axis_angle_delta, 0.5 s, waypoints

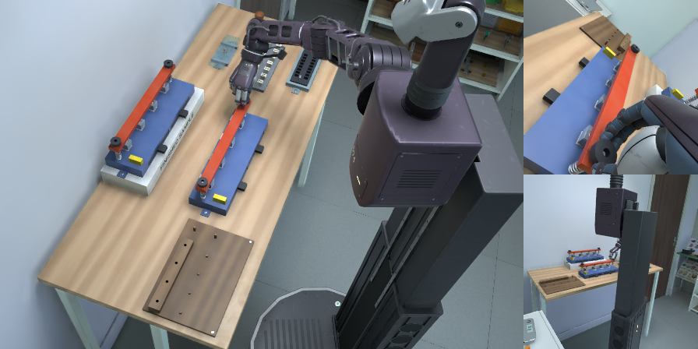R 301 -516 96, 0 0 -100, 47 88 0, 18, tips 13 25 104, 20 57 105, 6 55 104, -9 34 52, -18 33 47. Base. Camera 405 624 1284, -9 -59 -80, -100 5 8

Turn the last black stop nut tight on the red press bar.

position: -0.2 0.2 0.2; rotation: 0.01 0.00 -1.00 14.6; gripper: 0.3; thumb: 0.4 2.4 -1.0; index: -0.2 -1.4 -0.4; middle: -0.2 -1.1 -0.4; ring: 0.0 0.1 -0.4; little: 0.0 0.1 -0.3
base: 0.0 0.0 0.0
